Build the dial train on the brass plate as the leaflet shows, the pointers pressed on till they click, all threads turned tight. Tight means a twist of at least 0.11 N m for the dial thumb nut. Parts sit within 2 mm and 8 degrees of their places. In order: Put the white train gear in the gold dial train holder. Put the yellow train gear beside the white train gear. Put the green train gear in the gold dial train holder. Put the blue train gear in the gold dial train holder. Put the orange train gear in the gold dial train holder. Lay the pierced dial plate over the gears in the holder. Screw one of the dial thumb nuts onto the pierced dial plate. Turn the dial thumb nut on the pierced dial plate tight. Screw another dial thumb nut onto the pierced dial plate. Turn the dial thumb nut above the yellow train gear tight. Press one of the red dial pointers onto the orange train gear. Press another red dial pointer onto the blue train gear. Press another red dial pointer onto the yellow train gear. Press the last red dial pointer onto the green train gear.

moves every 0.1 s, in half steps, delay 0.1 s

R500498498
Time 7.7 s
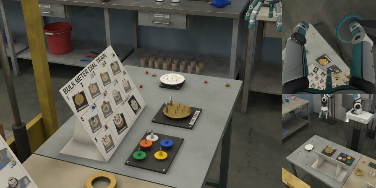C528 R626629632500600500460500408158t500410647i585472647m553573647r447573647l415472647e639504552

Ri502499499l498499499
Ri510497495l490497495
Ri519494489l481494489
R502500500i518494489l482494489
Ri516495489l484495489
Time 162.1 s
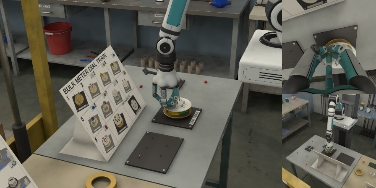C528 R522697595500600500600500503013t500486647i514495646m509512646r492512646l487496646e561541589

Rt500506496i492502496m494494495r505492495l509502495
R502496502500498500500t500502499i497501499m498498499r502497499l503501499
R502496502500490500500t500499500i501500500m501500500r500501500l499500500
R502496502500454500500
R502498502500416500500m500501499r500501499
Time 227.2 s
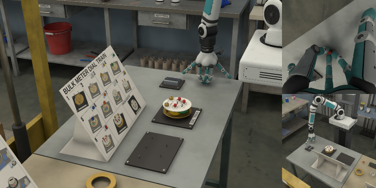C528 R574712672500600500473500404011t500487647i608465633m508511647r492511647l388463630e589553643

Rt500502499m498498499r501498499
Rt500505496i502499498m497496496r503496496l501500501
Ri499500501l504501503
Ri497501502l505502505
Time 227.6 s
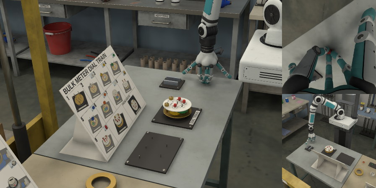C528 R574712672500600500473500404009t500488647i608465633m507510647r492510647l389464631e589553643

Ri497501502l505502504
Ri497501502l506502505
Ri494502504m497497498l506502504
hold
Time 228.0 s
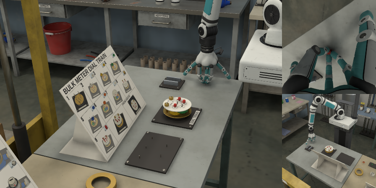C528 R574712672500600500473500404008t500488646i603466637m507510646r493510646l397467638e589553643

R502492498i494502504
R502480498i495502503l504501502
R499466492500510500500l505501503
R493452483500526500500
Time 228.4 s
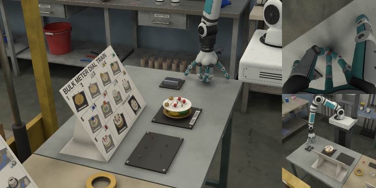C528 R574709672500600500472500404008t500488646i597468641m507510647r492510646l401468640e590549641

R484446462500546500500
R474446439500566500500
R469454428500578500500
R469466428500582500500
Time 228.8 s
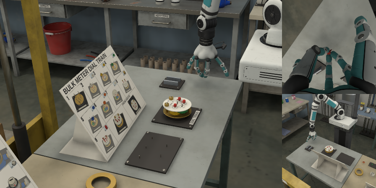C528 R569698662501600500437501422008t500488646i596469641m507510647r492510646l404469642e588539630

R471474430498584502500
R473480433498584502500
R474484435498584500500
R474486437500584500500
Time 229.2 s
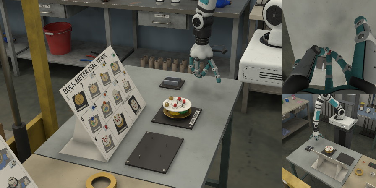C528 R562693647500600501403500474008t500488646i596469641m507510647r492510646l404469642e585534620

R474486439500584500500
R476488439498584502500
R476490439498584502500
R474492439498584500500
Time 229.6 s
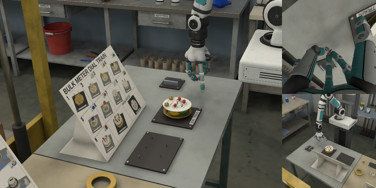C528 R557691634500600500407500536008t500488646i596469641m507510647r492510646l404469642e582531611

R475492441500582500500
R476494439500582500500
R474494437498582502500
R472496438498580502500
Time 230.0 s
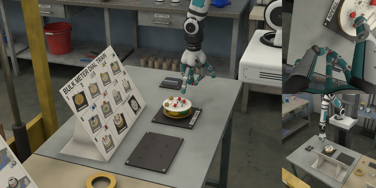C528 R551689621501600501445500584008t500488646i596469641m507510647r492510646l404469642e579530603

R472498436500580502500
R471500430500580500500
R470500424498578500500
R470502428498568502500
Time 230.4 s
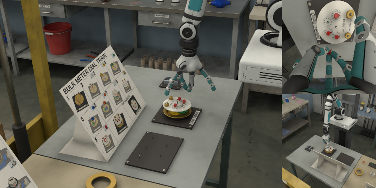C528 R543689604501600501509499600008t500488646i596469641m507510647r492510646l404469642e574530594

R474506437498554502500
R480510452498536502500
R489510469498520500500r504497498
R496508485498508500500
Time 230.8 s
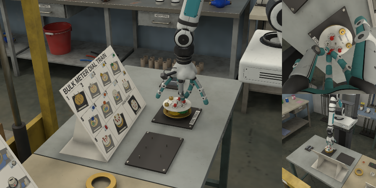C528 R538691593500600500536499593008t500488646i596469641m507510647r492510646l404469642e570532587

hold
hold
hold
hold
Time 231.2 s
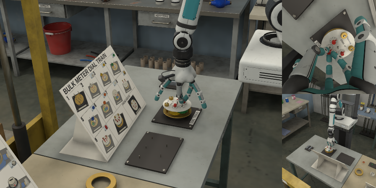C528 R538692592500600500538500593009t500489646i596469641m507510647r493511647l404469642e570533587

hold
hold
R502500502
R503500504
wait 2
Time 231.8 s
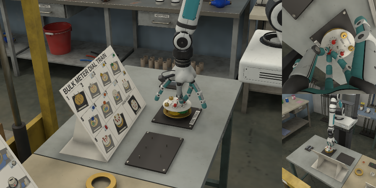C528 R538692592500600500538500593009t500489646i596469641m507510647r493511647l404469642e569533587

hold
R502498502500504500500
R500500502500508500500
R500502502500508500500t500504498r502496498
R502506502
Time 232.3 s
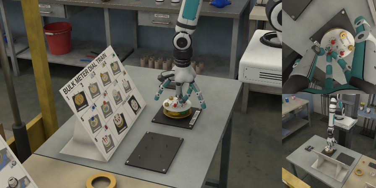C528 R537693592500600500542500591009t500488646i596469641m507510647r493511647l404469642e569533588

R502508502
R502506502
R504506499
R504506499
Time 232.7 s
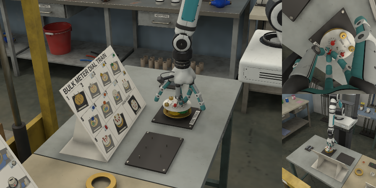C528 R537694592500600500542500591009t500488646i596469641m507510647r492510647l404469642e567534588

R502508502
R502508502
hold
hold
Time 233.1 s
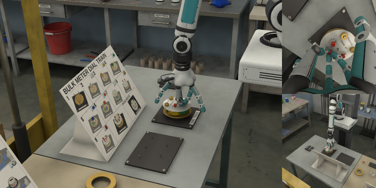C528 R537696592501600500542500591009t500488646i596469641m507510647r492510647l404469642e566536588

hold
Rt500510494i501499499m494493495r507492494l498500499
Rt500517489m490487490r511486489l499500499
R502500502t500522484i498500501m487483486r513482485l502501501
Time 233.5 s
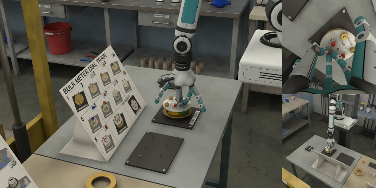C528 R537696592500600500542500591007t500489646i597468641m507509646r494510646l404469641e566536588

R502504502i495502503l504502502
R502508502t500521485l505502503
R502508500i495502503l504501502
R504510499l503501502
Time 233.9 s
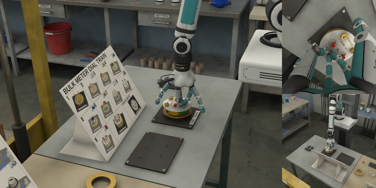C528 R537697592500600500542500591006t500490645i592470644m506509646r494510646l408470644e565536588

R504512499
R504512501
hold
R504508499i499500500m490485489r510482487l501500500
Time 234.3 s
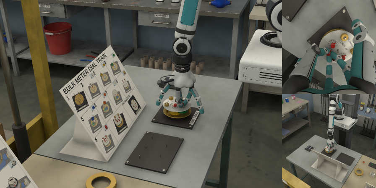C528 R537698593500600500542500591005t500490645i590471645m505508645r495510645l410471645e564537588

R504500499
R504496499
R504496499
hold
